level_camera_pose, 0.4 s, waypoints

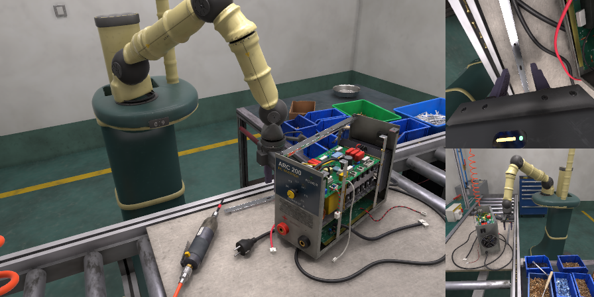R 112 560 848, 0 100 -1, 36 -1 -93, 45. Camera 670, -3 46 89, 100 6 0
R528640462500600499536499407045

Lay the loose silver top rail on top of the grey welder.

R528641462
